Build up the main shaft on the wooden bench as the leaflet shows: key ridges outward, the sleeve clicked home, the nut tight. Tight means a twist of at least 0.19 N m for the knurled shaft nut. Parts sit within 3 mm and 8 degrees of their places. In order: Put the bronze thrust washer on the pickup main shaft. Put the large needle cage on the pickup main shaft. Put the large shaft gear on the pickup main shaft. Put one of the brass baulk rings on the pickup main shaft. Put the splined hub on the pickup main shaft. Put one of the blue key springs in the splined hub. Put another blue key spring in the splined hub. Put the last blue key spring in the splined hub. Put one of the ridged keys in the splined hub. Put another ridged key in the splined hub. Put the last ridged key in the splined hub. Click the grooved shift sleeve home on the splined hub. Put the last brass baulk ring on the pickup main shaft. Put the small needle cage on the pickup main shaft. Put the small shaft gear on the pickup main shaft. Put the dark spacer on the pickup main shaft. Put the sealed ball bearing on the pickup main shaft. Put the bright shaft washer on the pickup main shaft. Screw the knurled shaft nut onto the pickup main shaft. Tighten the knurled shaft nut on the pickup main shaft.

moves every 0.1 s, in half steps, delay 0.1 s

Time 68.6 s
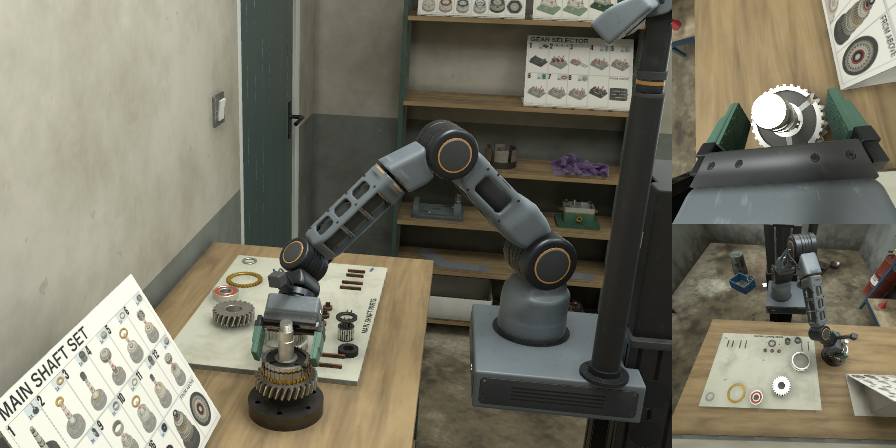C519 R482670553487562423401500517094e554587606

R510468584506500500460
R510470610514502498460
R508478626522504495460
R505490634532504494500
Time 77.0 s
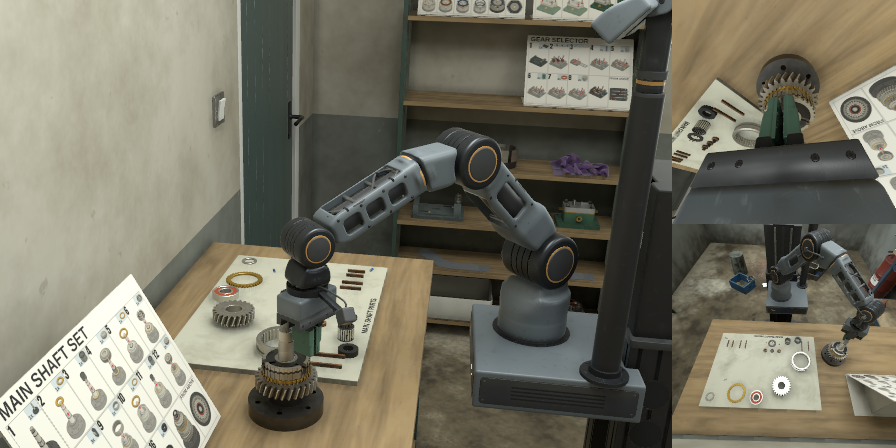C519 R491663548501600500437500422005e560587589

hold
hold
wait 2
R498508501
R497518503
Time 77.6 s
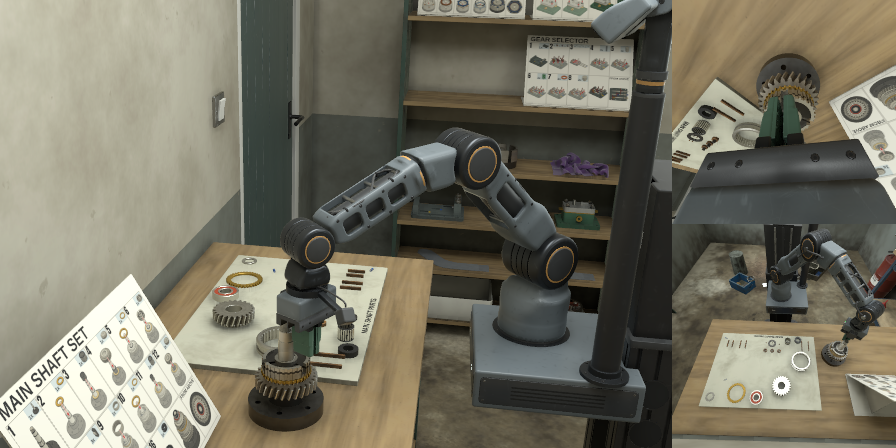C519 R491663549500600500437500423005e560587590

R495528504
R498530505
R499526503
R499516503498502501500
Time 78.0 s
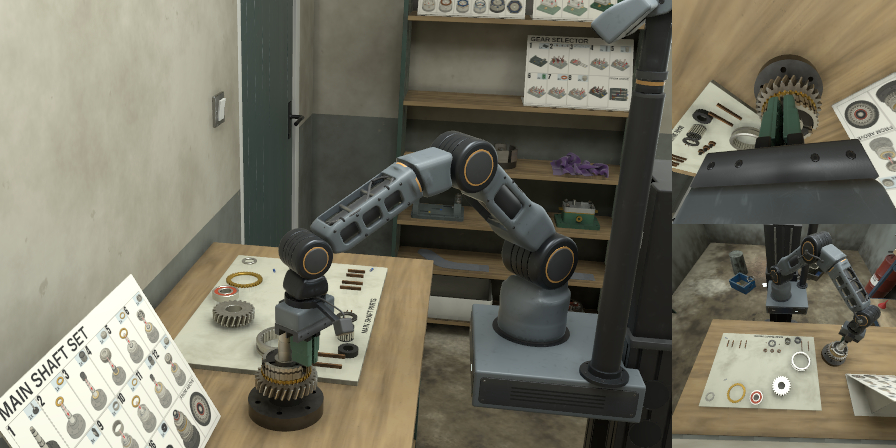C519 R491669549501600500437500423005e559589589

hold
R501502502
R500502500
hold
R500502500499500498511
hold
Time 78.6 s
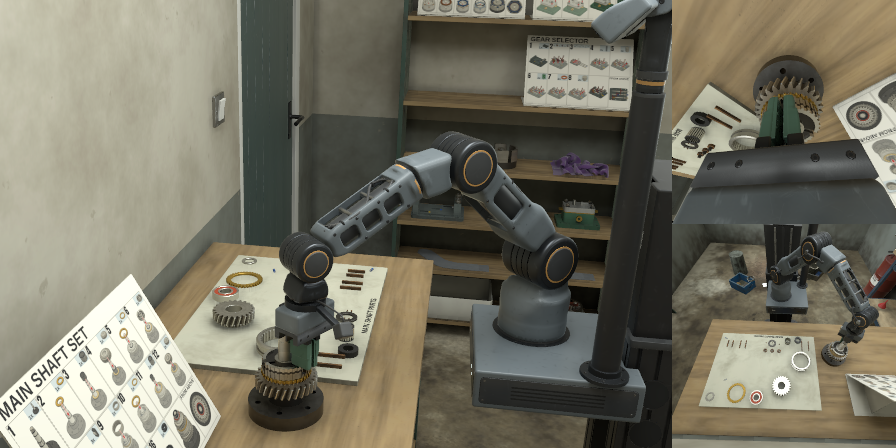C519 R491670549500600499436499423005e558589589

hold
hold
hold
hold
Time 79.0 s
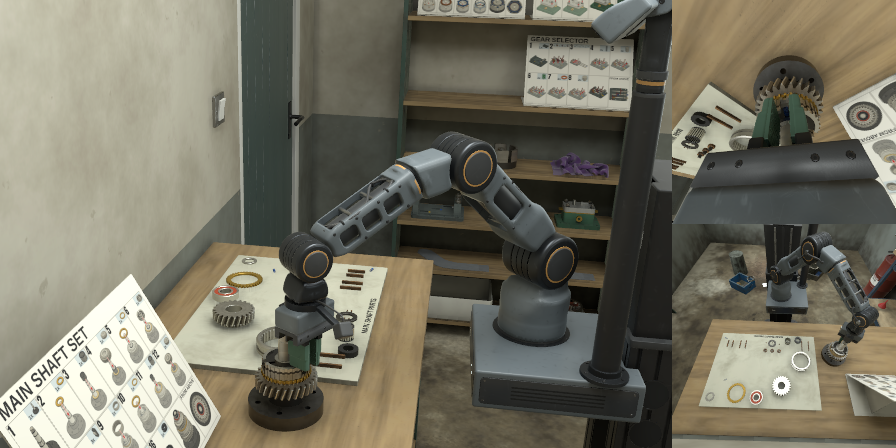C519 R491670549500600499436500423016e558589589

R500488500
R500470500
R500436500
R501410502500500500495
R500388506500498500500
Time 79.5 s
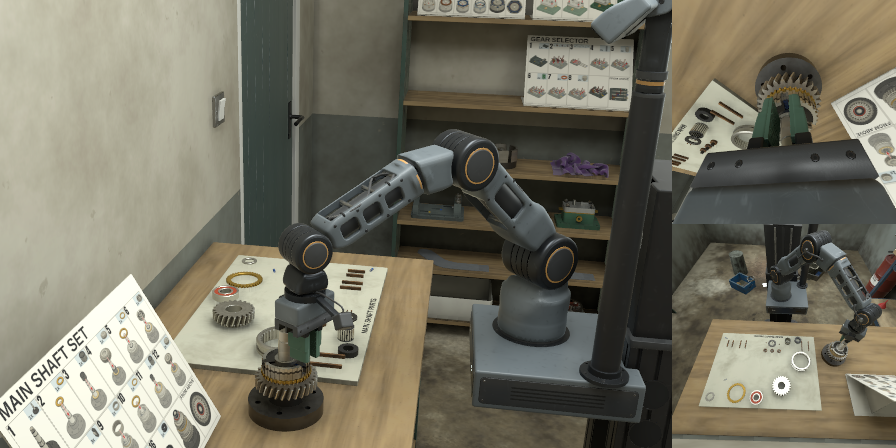C519 R491664549501600499436500423016e560587590

R503384518500494500500
R510410556500488500500
R520446598500484500500
R527476621500478500500
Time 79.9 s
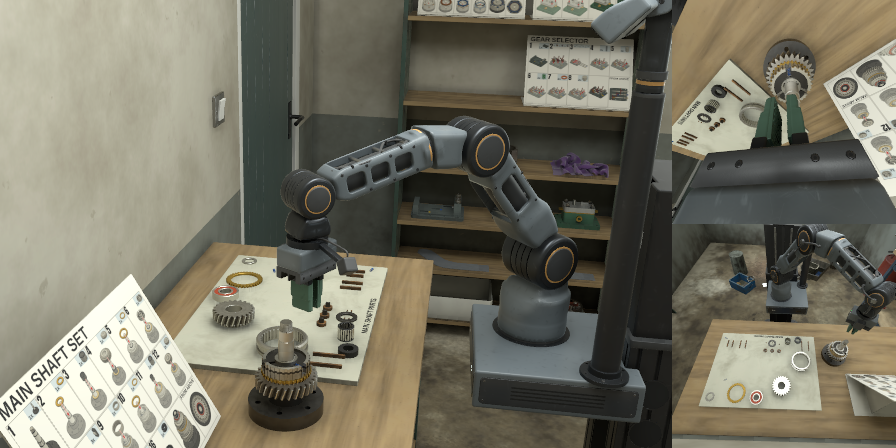C519 R492642554500600499440499420011e565581595

R529492626502472499500
R528506627502468499500
R528512627502464499500
R528516627502460499500
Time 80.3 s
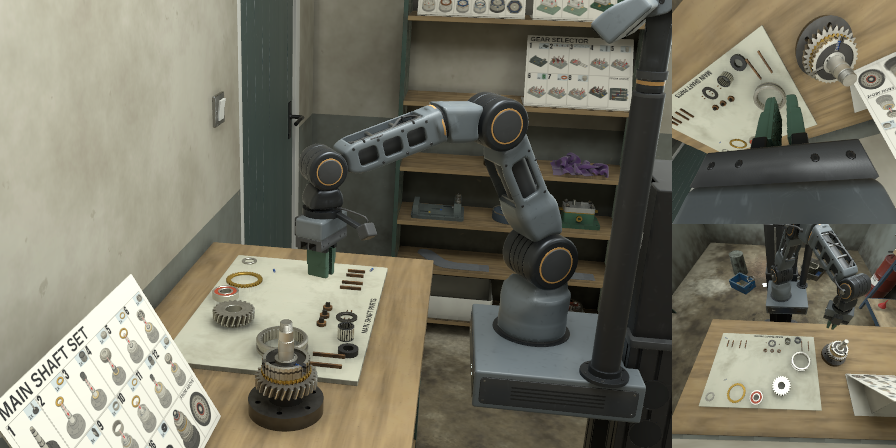C519 R498639580500600499455499411011e576573607

R529518624502456499500
R526522623502454499500
R525524621501454502500
R527526621500452500500
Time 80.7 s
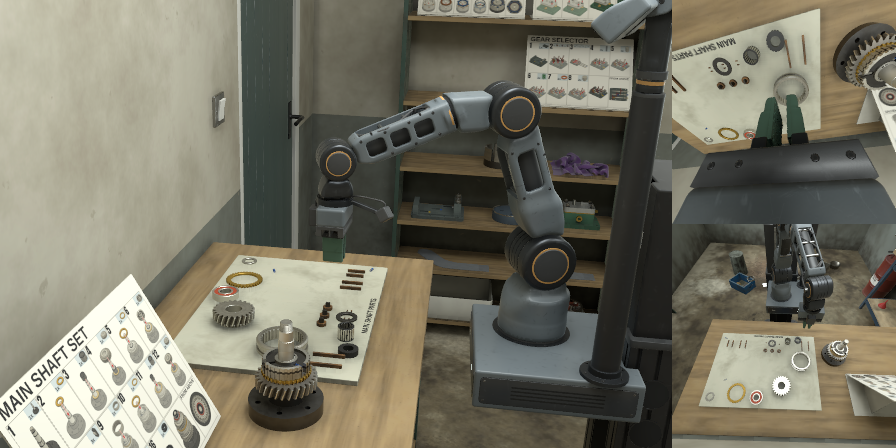C519 R504643605501600499484499401011e583569615

R526526619502452499500
R525528620503452501500
R526530619503452501500
R526532619502452499500
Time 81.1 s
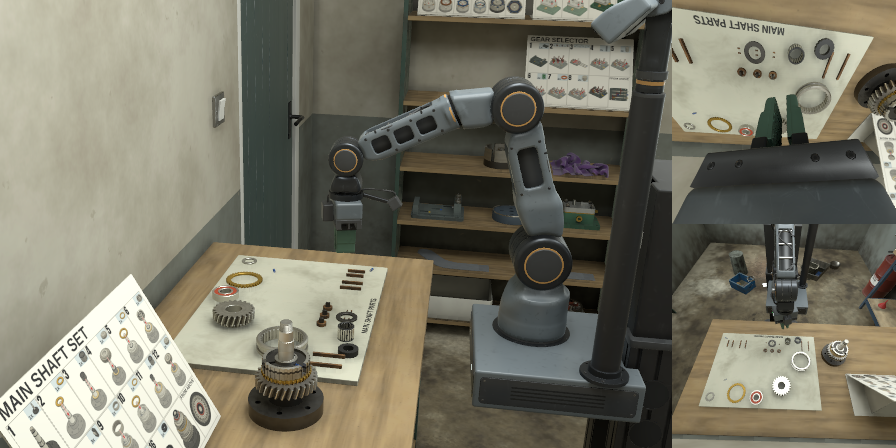C519 R509648629500600499518499402011e587568620

R526534619502454499500
R525536620502456499500
R527538621503456501500
R527540621501460502500
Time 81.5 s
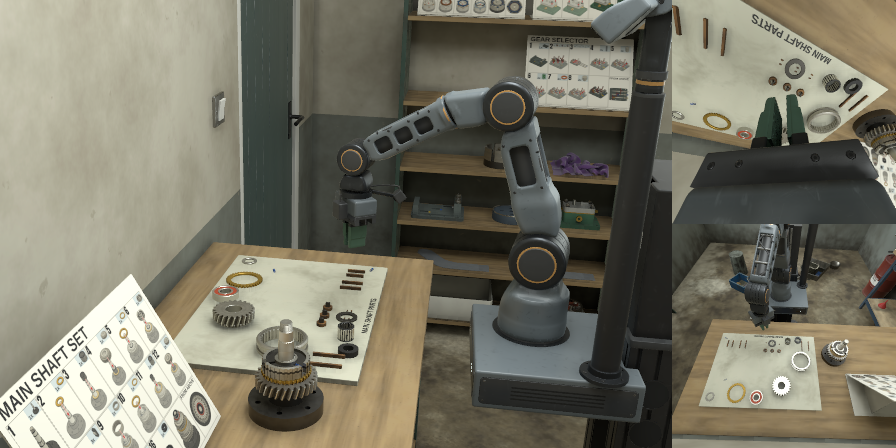C519 R515655654501600499549499413011e586569626

R527542621500462500500
R526546619502466499500
R525548620502472499500
R526552619502478499500
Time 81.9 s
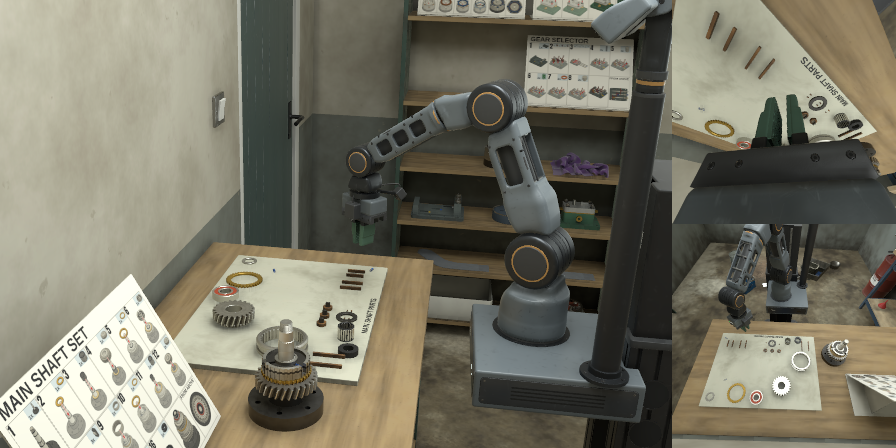C519 R521663678500600499571499429011e581572636

R526556617503482501500
R522562603503488501500
R519562585
R513552553502498499500
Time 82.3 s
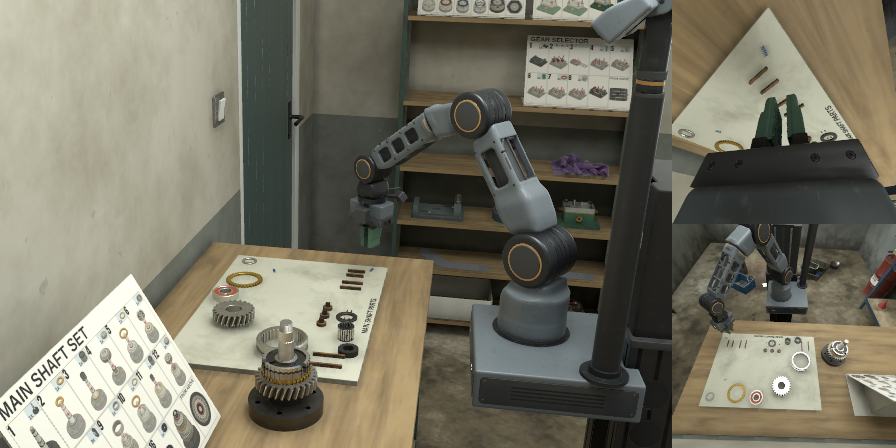C519 R526674701500600499579499439011e576579649

R506538526
R500520506
R499510503
hold
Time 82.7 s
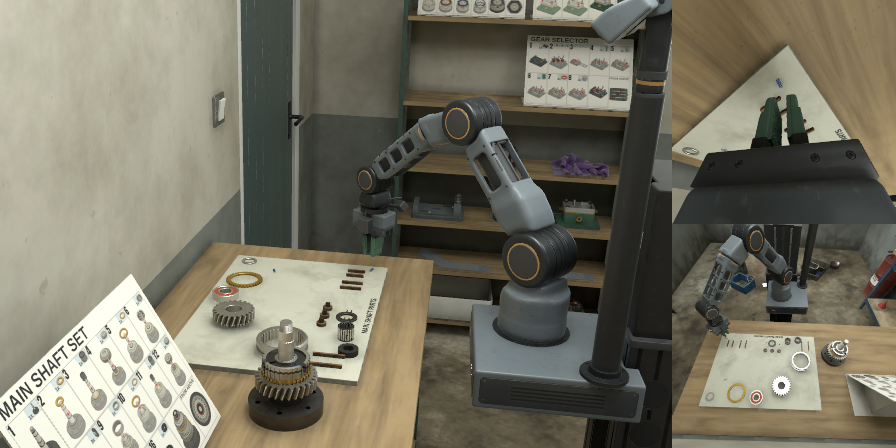C519 R528682708501600500580499440011e573584656

hold
R500500500
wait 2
R502512506500494500500
R503526512500486500500
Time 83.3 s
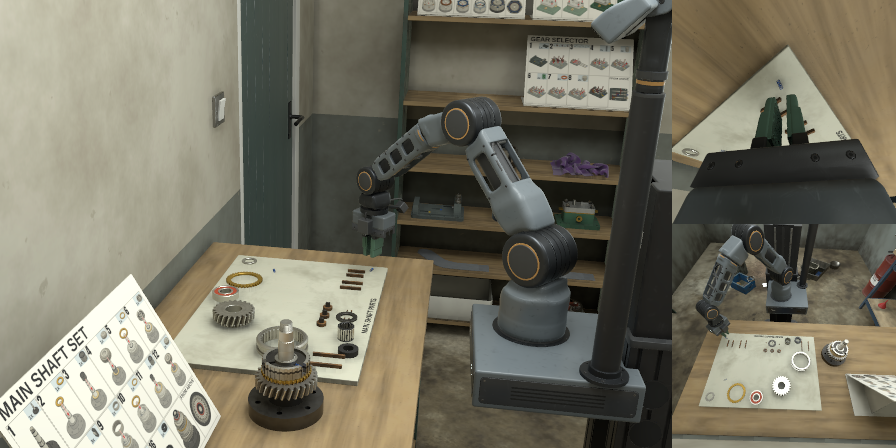C519 R528682708501600500580500440011e573584656

R505544522498474501500
R507552527498468501500
R506546519500476500500
R503532507
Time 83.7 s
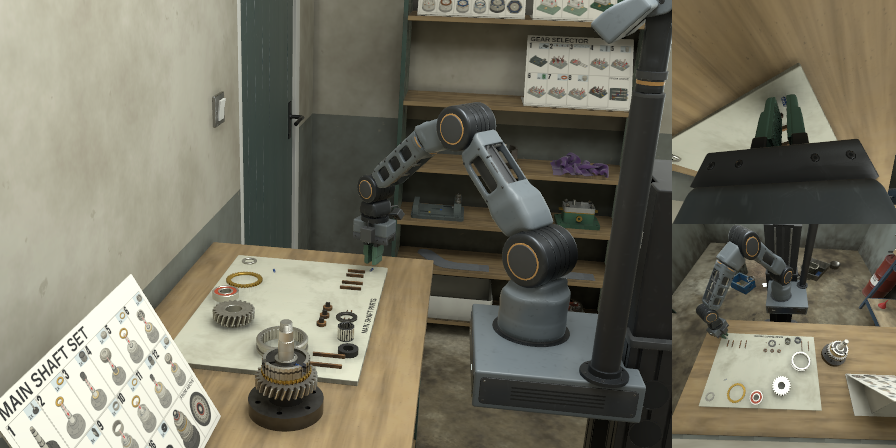C519 R529690712500600499588499453011e571589661

R502518499
hold
R500504500
hold
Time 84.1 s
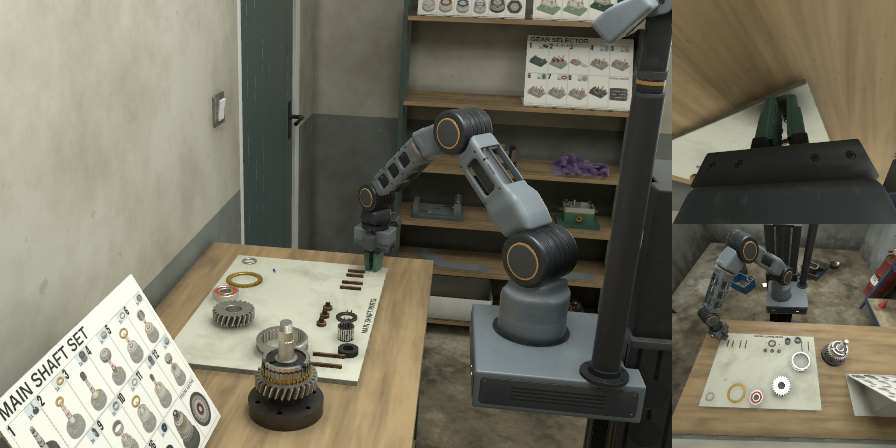C519 R529694713500600500590500457011e570591662

hold
hold
hold
R500504500500500500490
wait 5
R500496500
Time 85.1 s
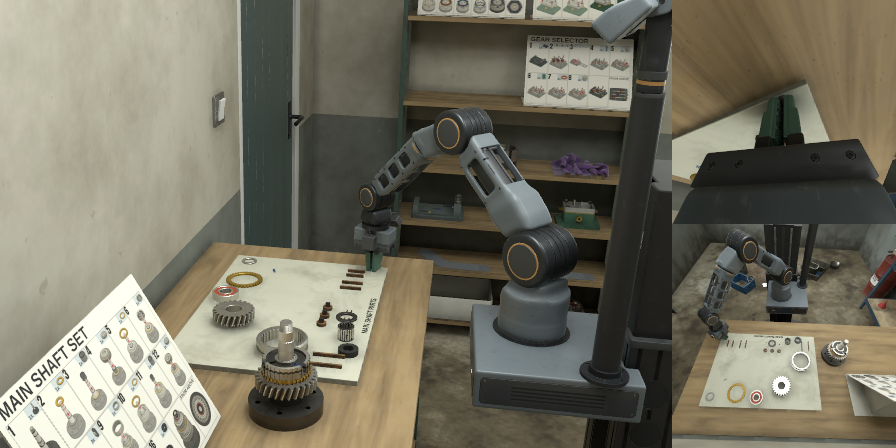C519 R529694713500600500590500457005e570591662

R500482500
R497454493
R494422481
R486408456
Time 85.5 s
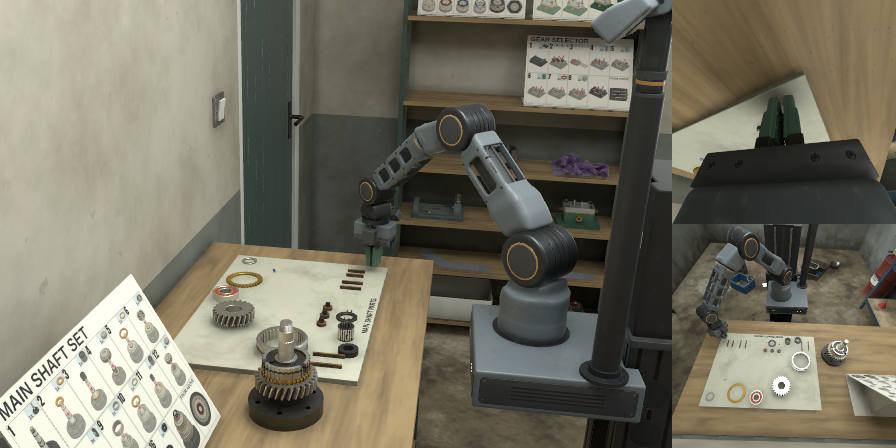C519 R529688712500600500590500457005e571589661

R476412424500498500500
R467428397500496500500
R464440383498494501500
R464452379497494499500
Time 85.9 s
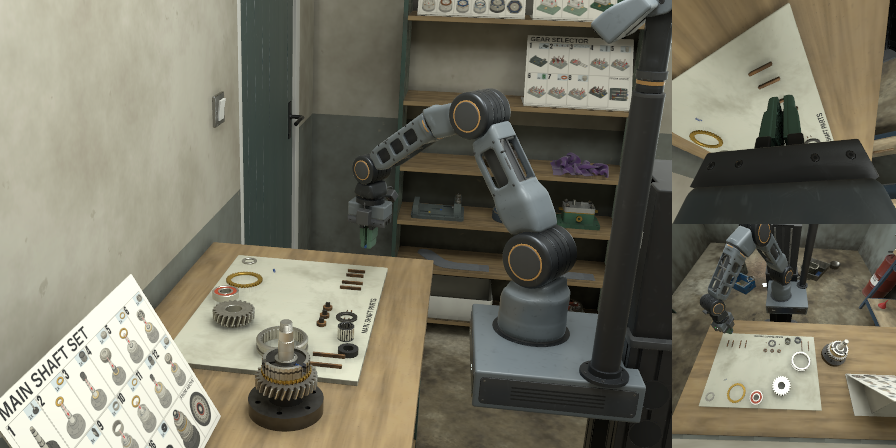C519 R524671696500600501591501459005e576579648

R462458375497492499500
R462466373497492499500
R461470371498490501500
R461474371498490501500
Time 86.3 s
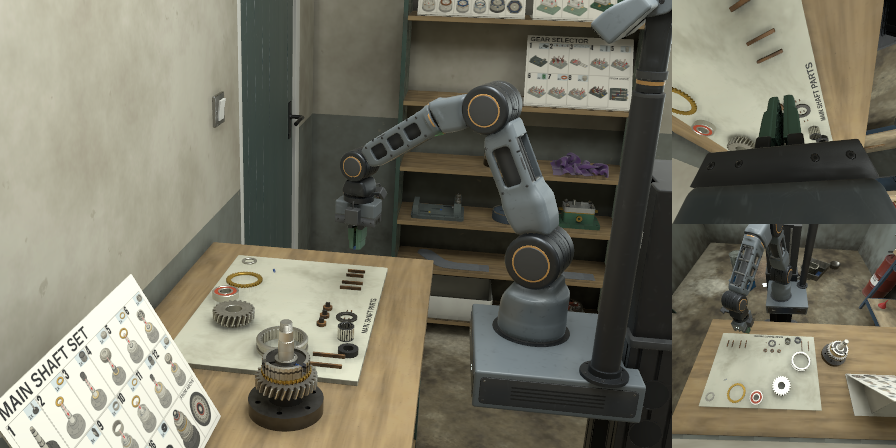C519 R516663670500600500593500464005e579573634

R462476369498490501500
R462480369497490499500
R460482369497490499500
R460486369498490501500
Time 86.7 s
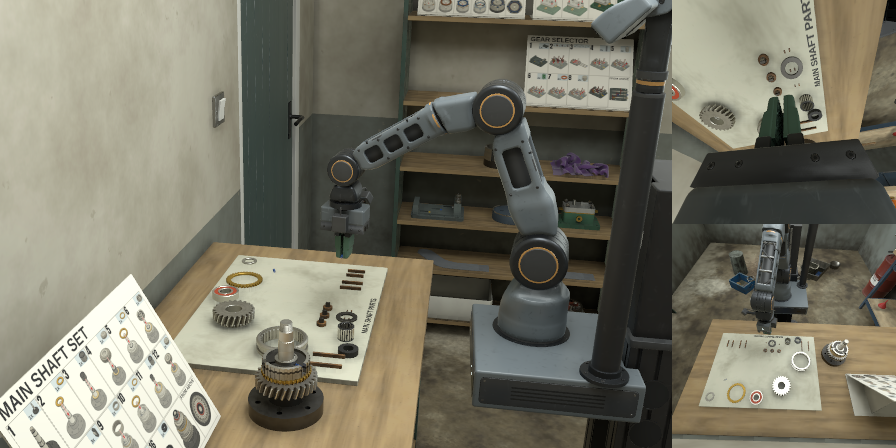C519 R508658644500600500596500471005e581570625

R460488369498490501500
R462492369498490501500
R461494367498492501500
R461498367498492501500
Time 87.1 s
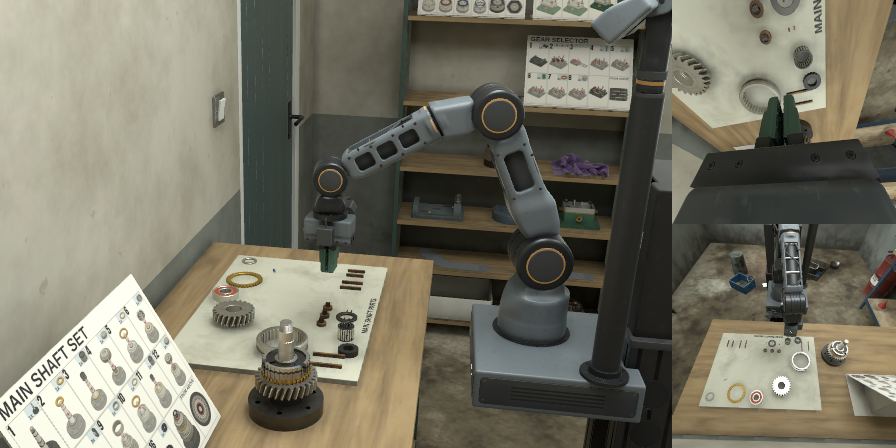C519 R500655617500600500597500478005e577571618

R459500368497494499500
R459506368497494499500
R461512367498494501500
R464520374
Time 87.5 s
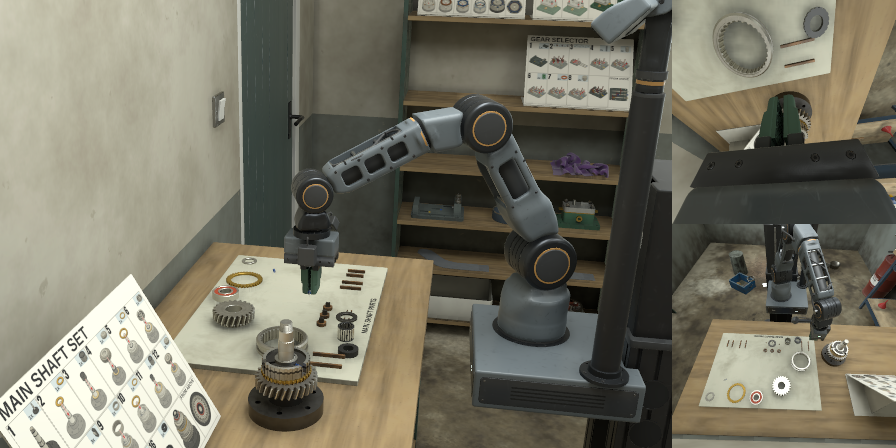C519 R491656590501600499598499482005e569576610

R469528385
R476532413
R485532446
R492524475
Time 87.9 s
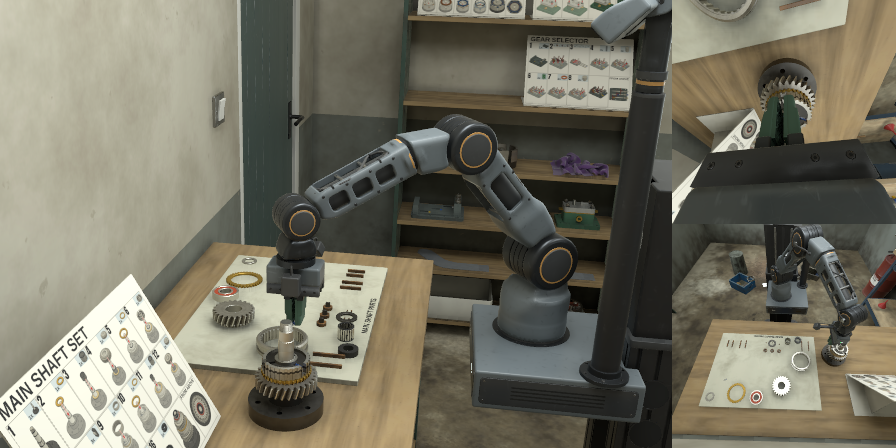C519 R485661569501600499599499483005e560583600

R496514491
hold
hold
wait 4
R499510498500498500500
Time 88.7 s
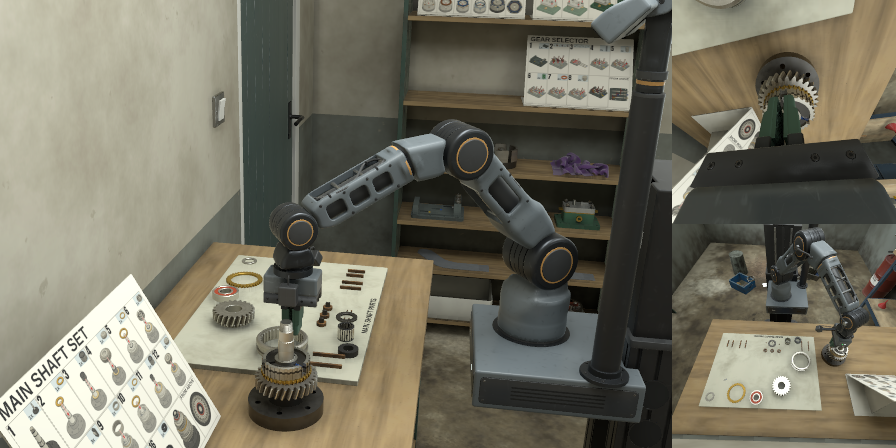C519 R485663567500600499599500483005e558585598

R499518496
R499528496
R499532496502500499500
R499526498
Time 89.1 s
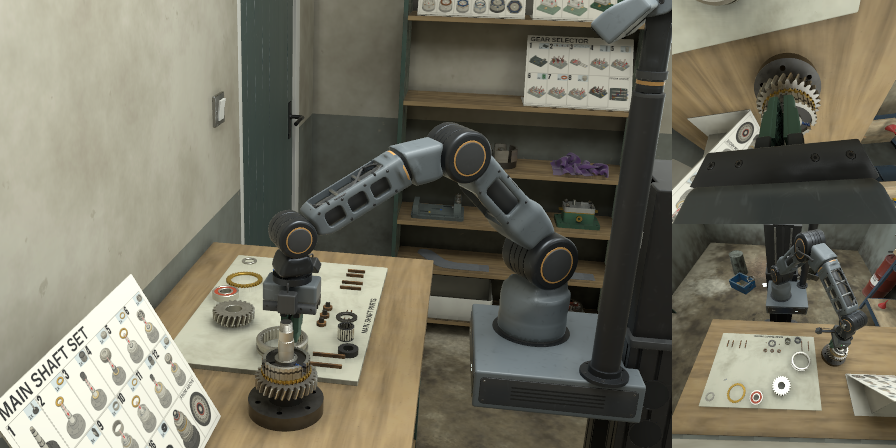C519 R484667567500600499599500484005e557587597

R499516498
R500506500
hold
hold
R501502502500500500511
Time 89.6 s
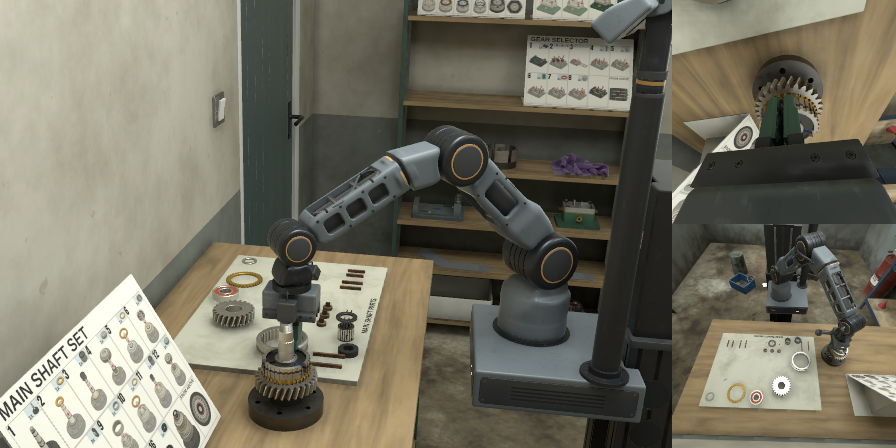C519 R484670566500600499599500484005e556588596

hold
hold
hold
hold
hold
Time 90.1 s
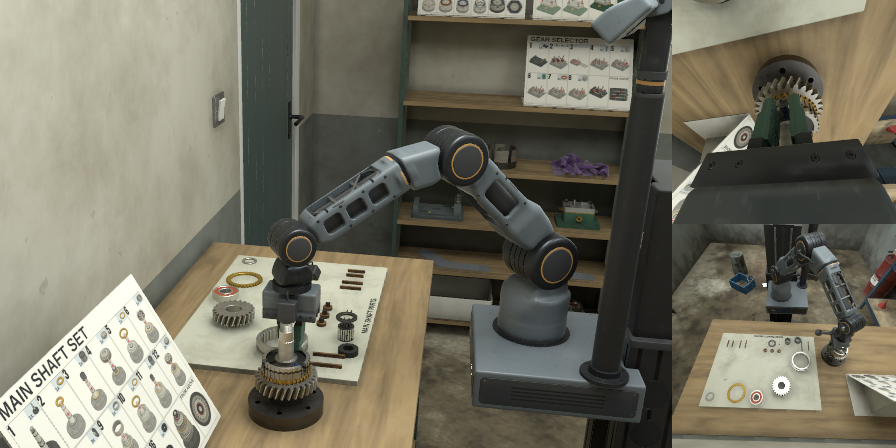C519 R484670566500600499599500484016e556588596

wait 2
R501488502
R499470507
R495450530500504500500
R491440562500510500495
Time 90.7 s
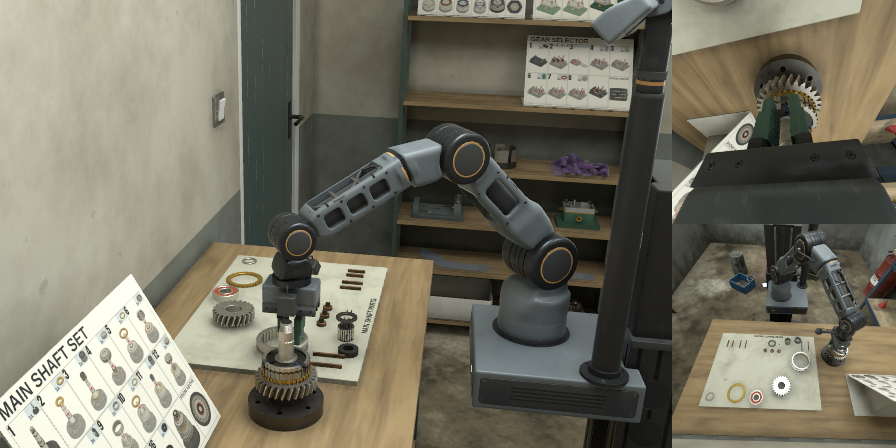C519 R484666567500600499599500484016e557587597

R484448595498524501500
R483466617498538501500
R482484626498554501500
R481492629496564501500
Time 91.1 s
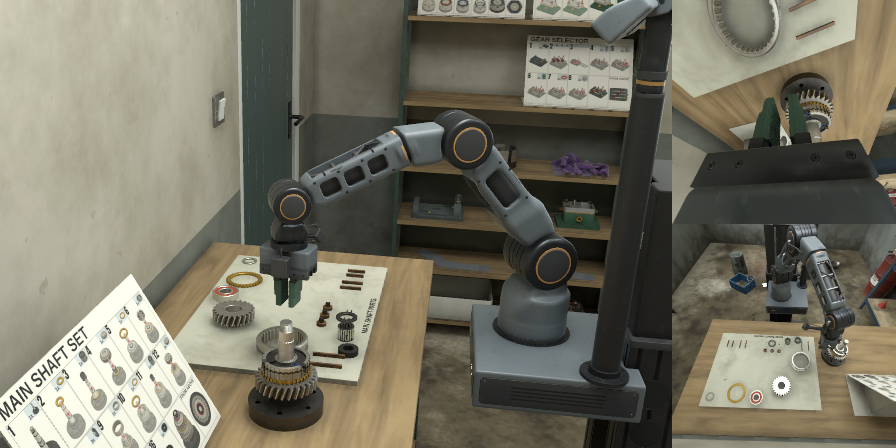C519 R481657588500600498593500464011e560582605

R481498624496574501500
R480502622497580503500
R483506617497584503500
R482508615498586505500
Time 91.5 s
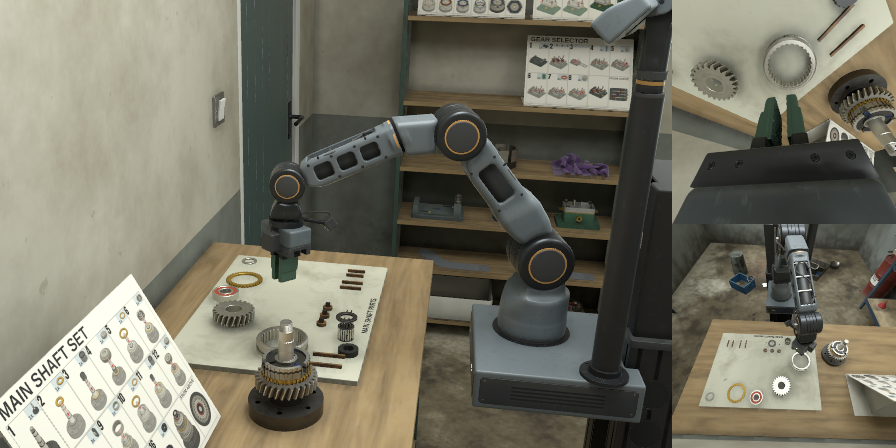C519 R478657614496600496561499421011e560581615

R482508611500586504500
R481510609500586504500
R483512608500588504500
R484514610502588506500
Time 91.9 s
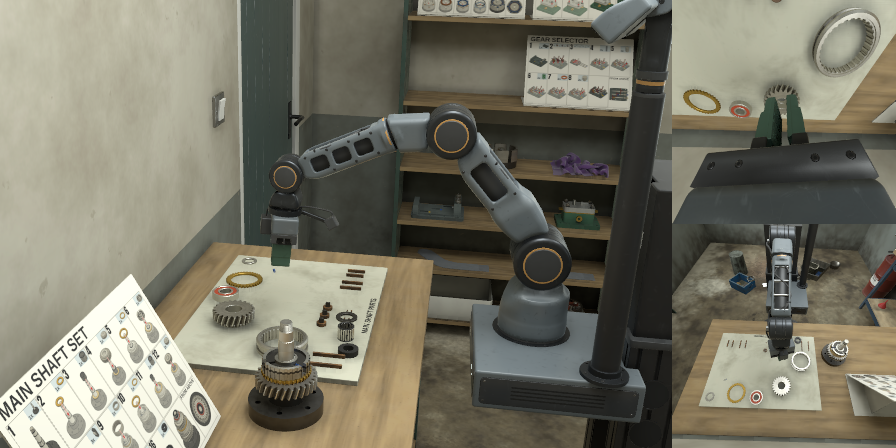C519 R474659637491600499503499400011e558583624

R484516610502586506500
R485518612504586505500
R484522614504584505500
R483524619504580505500
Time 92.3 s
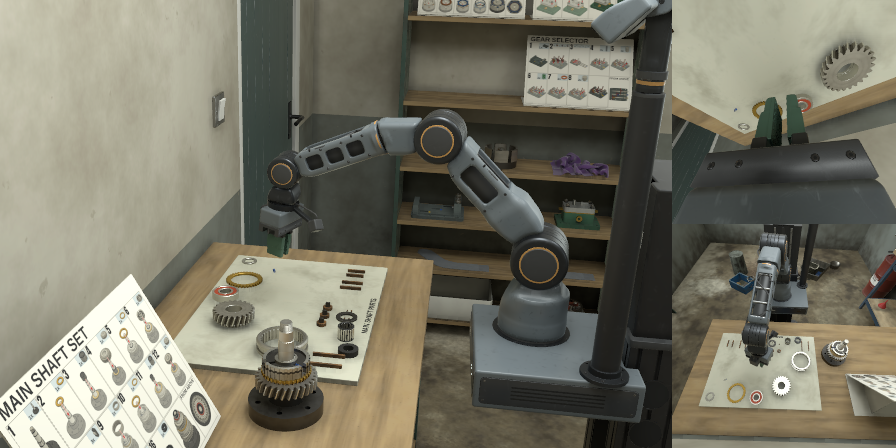C519 R471662660490599507444500417011e554587632

R484528621503574503500
R483530623505570502500
R483536623505558502500
R484542621505546502500
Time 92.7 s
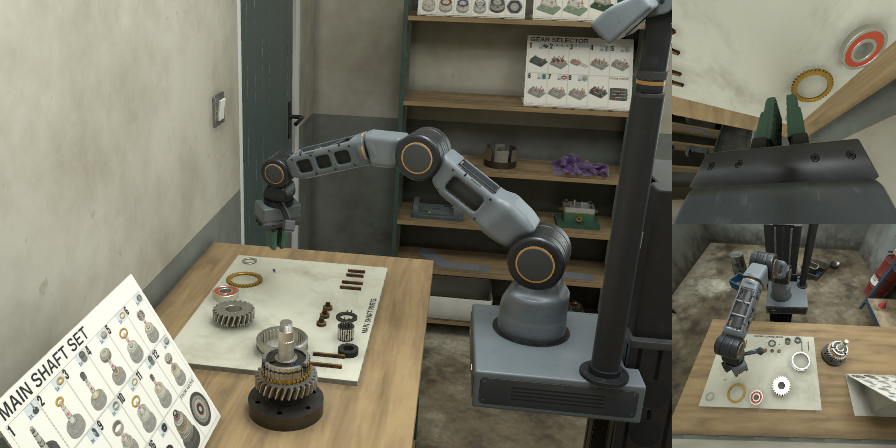C519 R468668685493599514410500457011e547599643

R486550609503530501500
R488552587502516499500
R491546553
R495534524
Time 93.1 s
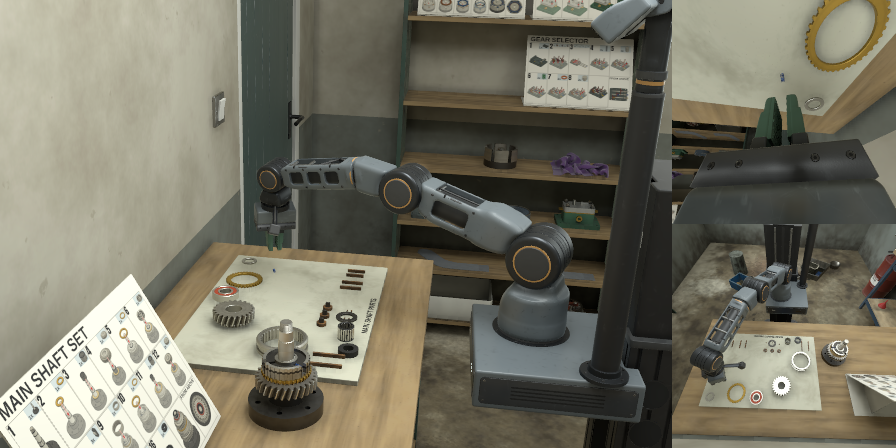C519 R466678706497599516403501476011e541622654

R498518505501498502500
R498508501
R498502501
hold
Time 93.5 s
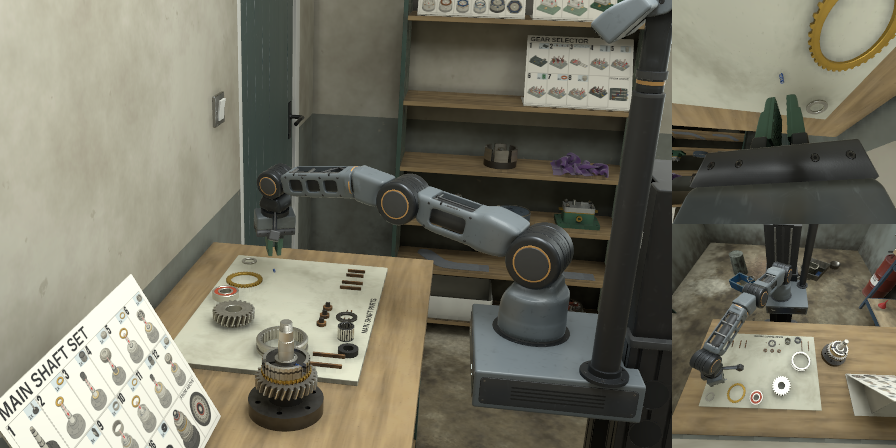C519 R465681708496599517403500475011e540628656

R500500500
hold
hold
hold
R500510500504502500500
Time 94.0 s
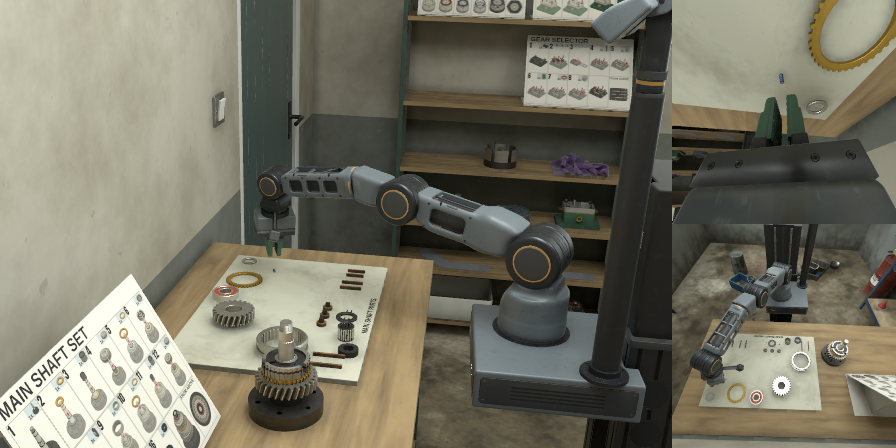C519 R465682708496599517403500475011e540629656

R499522503510506503500
R500538504521510504500
R500546506528512506500
R501542504521508504500
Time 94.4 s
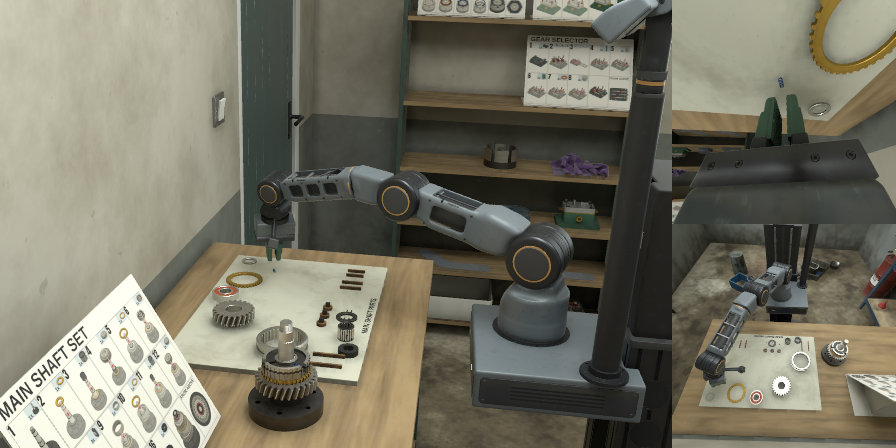C519 R465686708495597524402500479011e540625655

R501532502
R501518502
R500508500
R500506500500500500500
